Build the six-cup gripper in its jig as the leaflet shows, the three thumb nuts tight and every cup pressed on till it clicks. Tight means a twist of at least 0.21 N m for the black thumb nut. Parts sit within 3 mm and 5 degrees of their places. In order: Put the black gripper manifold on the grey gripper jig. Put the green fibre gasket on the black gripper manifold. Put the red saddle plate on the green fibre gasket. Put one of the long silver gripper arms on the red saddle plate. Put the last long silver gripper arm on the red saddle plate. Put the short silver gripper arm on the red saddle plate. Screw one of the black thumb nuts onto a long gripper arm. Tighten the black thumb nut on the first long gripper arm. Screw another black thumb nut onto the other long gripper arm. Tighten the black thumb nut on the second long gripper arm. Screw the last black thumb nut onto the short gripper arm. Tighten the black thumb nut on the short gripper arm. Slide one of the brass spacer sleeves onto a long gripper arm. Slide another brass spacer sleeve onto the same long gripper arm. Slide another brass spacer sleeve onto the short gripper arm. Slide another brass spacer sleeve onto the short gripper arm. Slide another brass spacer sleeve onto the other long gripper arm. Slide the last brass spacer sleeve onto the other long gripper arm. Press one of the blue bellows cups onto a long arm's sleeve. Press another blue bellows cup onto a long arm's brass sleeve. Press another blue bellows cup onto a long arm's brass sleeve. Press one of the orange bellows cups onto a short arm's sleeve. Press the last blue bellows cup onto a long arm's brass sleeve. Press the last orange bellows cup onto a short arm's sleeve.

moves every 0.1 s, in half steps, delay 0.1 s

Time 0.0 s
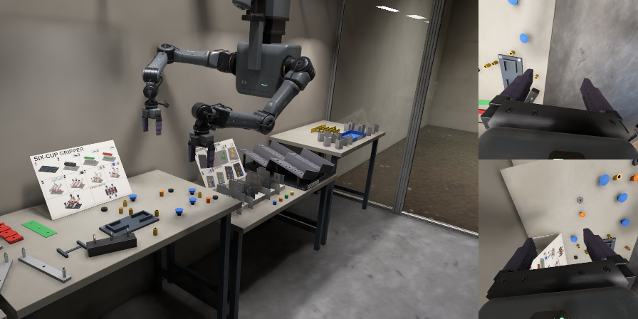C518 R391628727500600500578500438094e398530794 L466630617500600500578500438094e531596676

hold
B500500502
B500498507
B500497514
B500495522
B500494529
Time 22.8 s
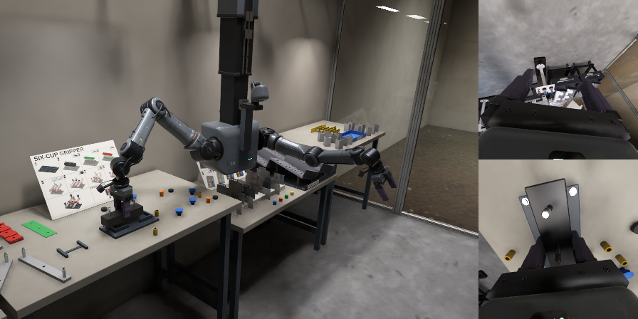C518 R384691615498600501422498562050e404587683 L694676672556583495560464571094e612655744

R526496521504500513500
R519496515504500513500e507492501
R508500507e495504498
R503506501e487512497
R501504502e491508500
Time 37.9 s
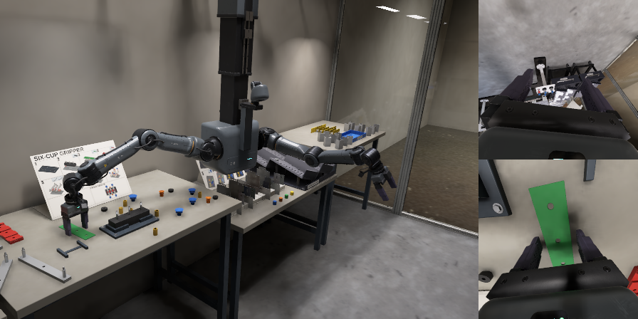C518 R338706600500600500447500415068e399618658 L694676672556583495560464571094e612655744

hold
hold
R501502502
R501500502
hold
hold
R500498500
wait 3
R500500500500500500460
R500500500500500500460
R500500500500500500460
hold
hold
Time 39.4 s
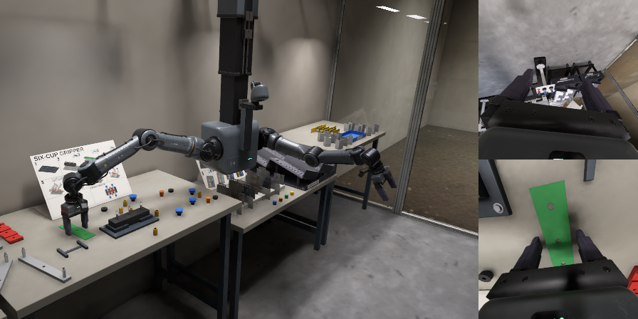C518 R339706600500600500447500415068e399618658 L694676672556583495560464571094e612655744

R500500500500500500460
R500500500500500500490
R500500500500500500490
R500500500500500500490
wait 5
R505466502500508500500
R513436504501516502500
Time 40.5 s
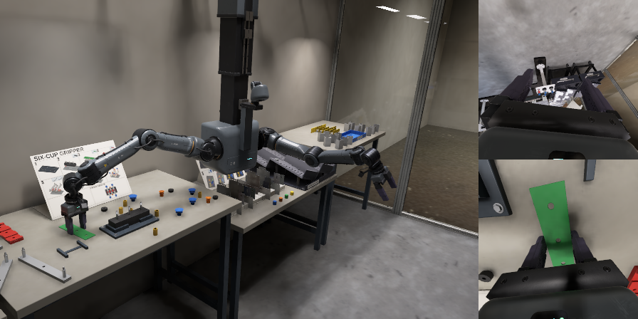C518 R339703601500600500445500417049e400616658 L694676672556583495560464571094e612655744

R521432507502526504500
R530448510504532503500
R535460512504536503500e513464513
R535470512502536504500e509468513
R532474511502536504500
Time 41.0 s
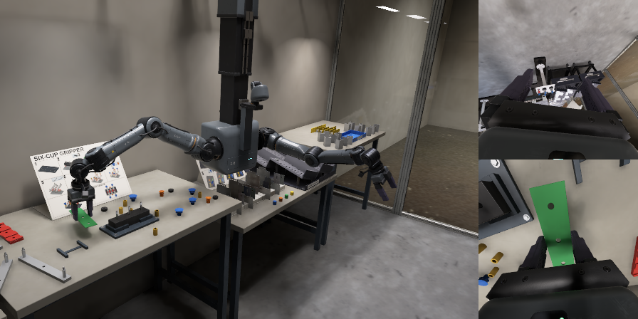C518 R346690603497600502424499435049e404605661 L694676672556583495560464571094e612655744

R530478512502536504500
R532482511502536504500
R532482511502536504500
R532484511502536504500
R532484511500536504500
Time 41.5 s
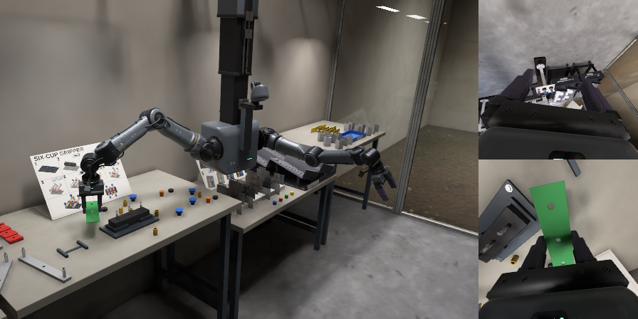C518 R356684606494600505405496468049e406596667 L694676672556583495560464571094e612655744

R532486511501536506500
R532488511501536506500
R532488511500536504500
R532486511500536504500
R532486511500536504500
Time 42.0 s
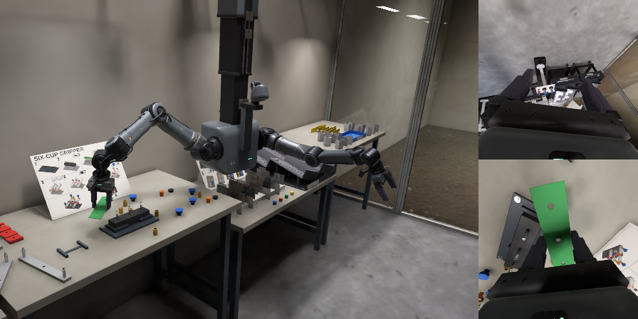C518 R364681609491599508400491499049e407592671 L694676672556583495560464571094e612655744

R532486511501536506500
R532488511499536507500
R534488510498536505500
R533490513498536505500
R533492513499536507500
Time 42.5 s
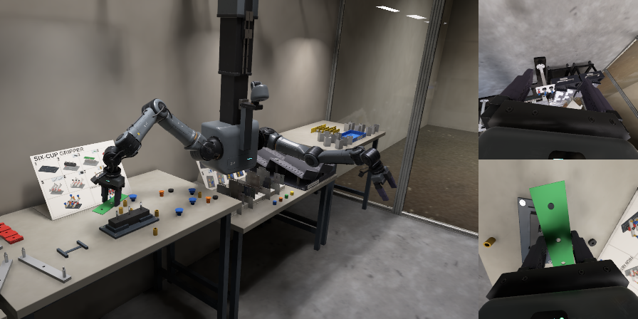C518 R374677613488599510408485537049e407588676 L694676672556583495560464571094e612655744

R532496511499534507500
R530504510499532507500
R524520508498526505500
R518530504499518503500
R508522503500510500500
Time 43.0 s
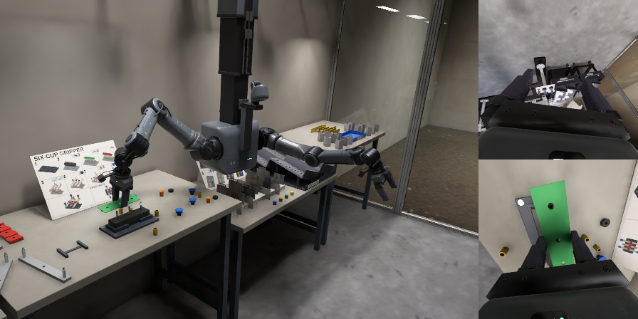C518 R381679615485598512422481559049e405589678 L694676672556583495560464571094e612655744

hold
hold
hold
R517502507498500501500
R534504514
R538504517499500503500
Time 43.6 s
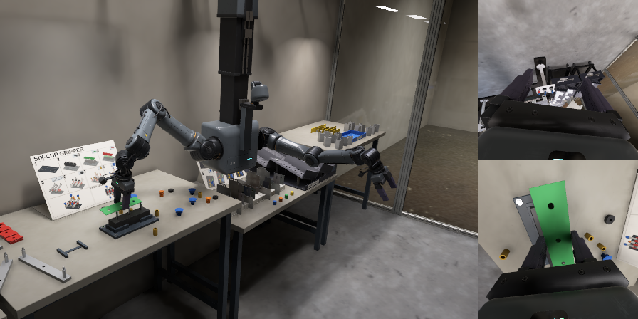C518 R383681616485598512424481561049e404590678 L694676672556583495560464571094e612655744

R531504513
R516502505
R503504501
R500508500
R500512500
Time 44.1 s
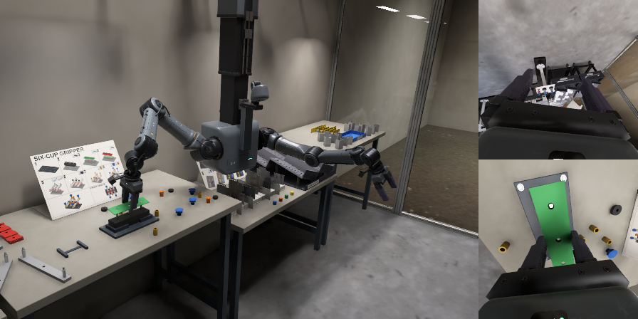C518 R389683618484598512424480562049e403589681 L694676672556583495560464571094e612655744

hold
hold
hold
R502508499
R502514499
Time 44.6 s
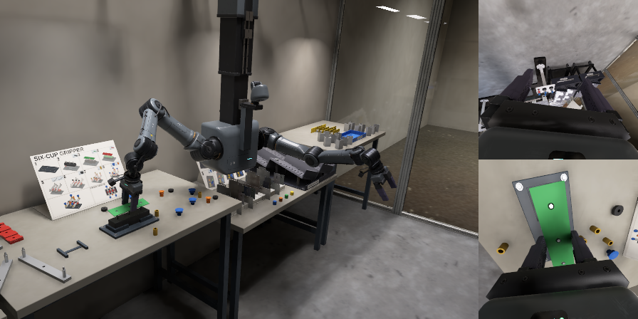C518 R389684619484598512424480561049e402590681 L694676672556583495560464571094e612655744

R502514499
R501508497
R500506500
R498504501496500497500
R498502501489500487500
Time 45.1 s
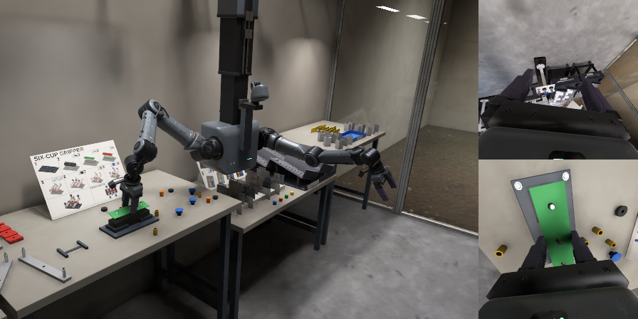C518 R389687618485598511423481561049e401591681 L694676672556583495560464571094e612655744

R500504500483500479500
R501504502487500484500
hold
hold
hold
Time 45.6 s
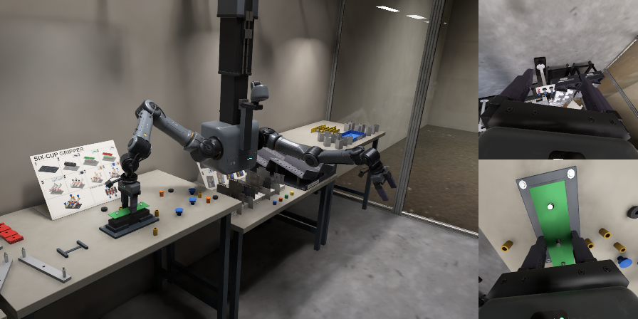C518 R389688619495600503422495562049e396593688 L694676672556583495560464571094e612655744

hold
R497498499
hold
hold
hold
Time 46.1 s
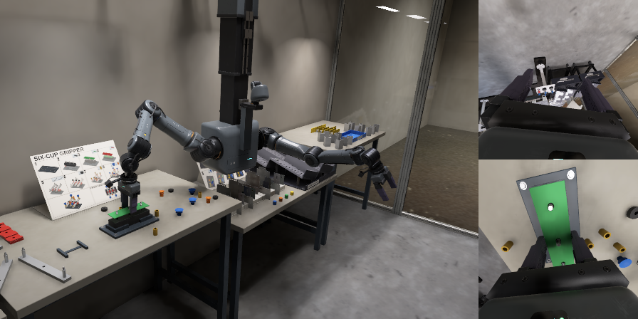C518 R389687618495600503422494563049e396593688 L694676672556583495560464571094e612655744

hold
R500516500496500496500
R500528500491500491500
R500526500
R498516501
R500508500
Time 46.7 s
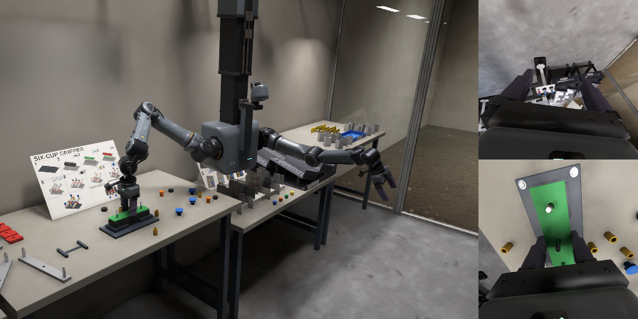C518 R389692619499600499422500563049e393596690 L694676672556583495560464571094e612655744

R500502500500500500500
hold
hold
hold
R500502500500500500519
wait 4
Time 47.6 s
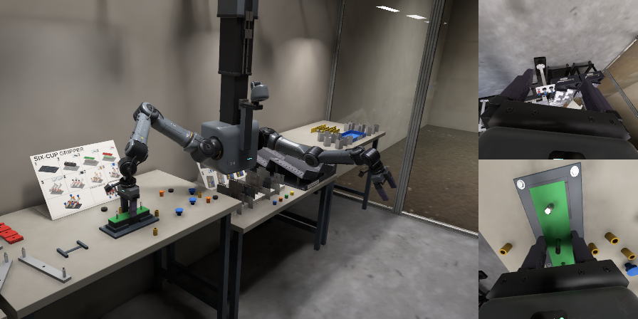C518 R389693619500600500422500563050e393596690 L694676672556583495560464571094e612655744

hold
hold
hold
R500468496498500501500
R497436486495500503500
R488428463489498505500
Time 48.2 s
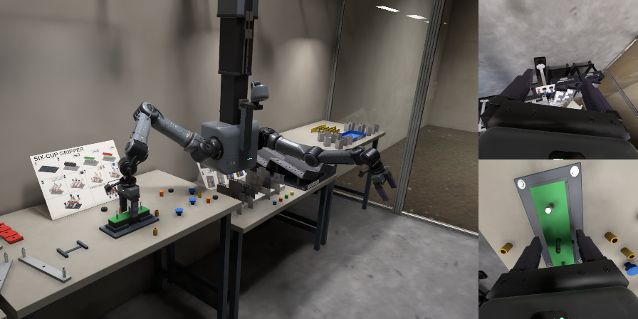C518 R389690618499600499422500563068e393595690 L694676672556583495560464571094e612655744

R480434438485498510500
R474452417478498513500
R472476404474496515500
R472494400473496518500
R472504398471496519500
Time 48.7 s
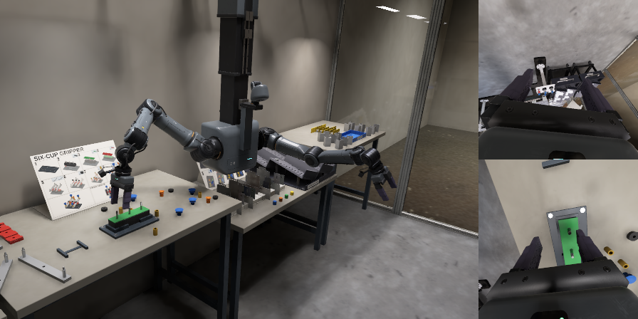C518 R383675597488597480420503560068e398593684 L694676672556583495560464571094e612655744

R472510398471496519500
R470514399473496518500
R470516399471496519500
R472514400471496519500
R472514400472496521500
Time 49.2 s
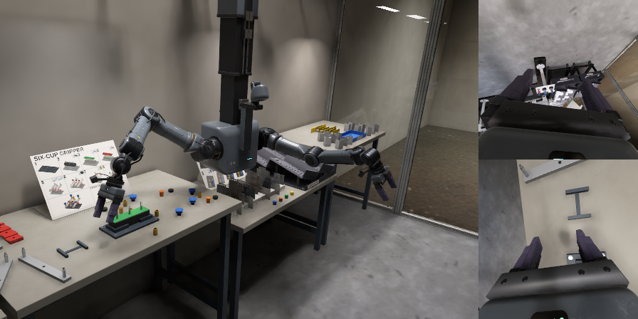C518 R375678572475587458418504557068e397600674 L694676672556583495560464571094e612655744

R472514400472498521500
R472514400471498519500
R472514400471496519500
R472514400472496521500
R475514401472498521500
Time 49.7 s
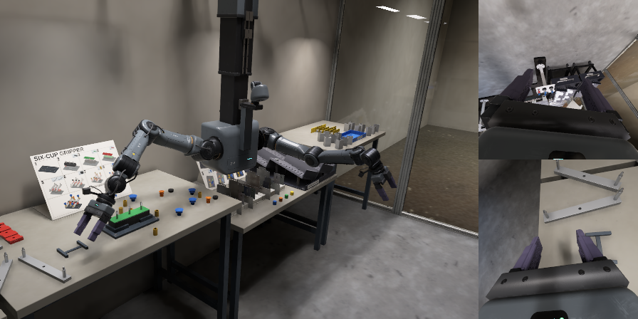C518 R367682542462566435415503553068e400617657 L694676672556583495560464571094e612655744

R477514404472498521500
R478514411474496520500e513612455
R480520429479498515500e512624470
R483526453485500510500
R488522477492502506500
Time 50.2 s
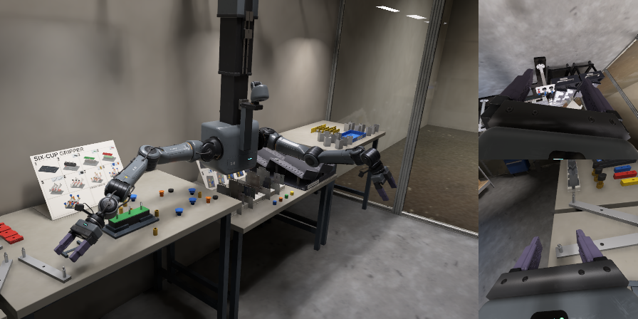C518 R361686519455544422414500550068e405646646 L694676672556583495560464571094e612655744

hold
hold
hold
hold
hold
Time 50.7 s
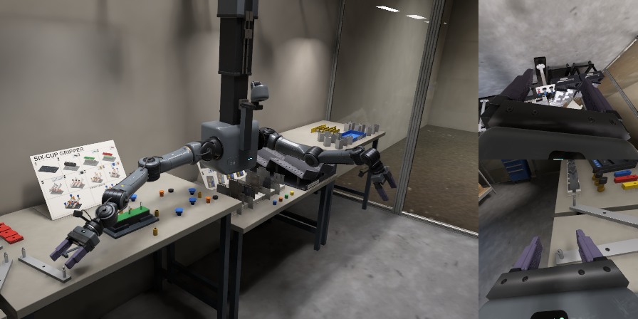C518 R360688517453541422414500551068e405649646 L694676672556583495560464571094e612655744

R503502501
hold
R502500499
hold
hold
